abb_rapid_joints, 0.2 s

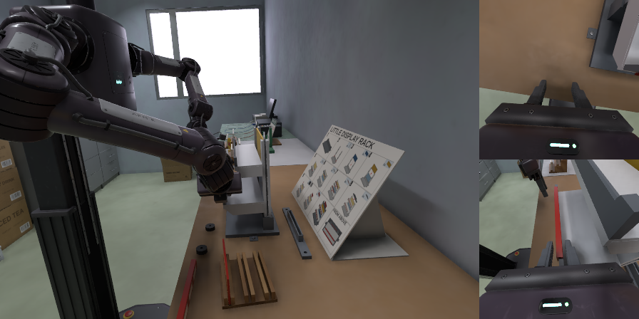R joints 46 62 -79 102 -35 22 -149, 413 -100 120, 2 82 -57, 100 0 3, 23. L joints 86 54 -129 122 -45 -37 -28, 362 219 63, 26 2 -97, 9 -100 0, 50. Torso joints 866. Base. Camera 453 -821 416, 2 96 -26, 100 -3 -5
T_ROB_R: MoveAbsJ [46.0,61.7,-79.0,102.0,-35.0,22.1,-149.0], vmax, fine, tool0;
T_ROB_R: g_MoveTo 23.3;
T_ROB_L: MoveAbsJ [85.7,54.4,-129.2,121.8,-45.4,-36.9,-28.5], vmax, fine, tool0;
T_ROB_L: g_MoveTo 50.3;
Set_torso [865.6];
Set_base [0.0,0.0,0.0];

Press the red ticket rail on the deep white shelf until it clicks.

T_ROB_R: MoveAbsJ [46.5,62.9,-78.4,103.3,-35.5,22.3,-148.3], vmax, fine, tool0;
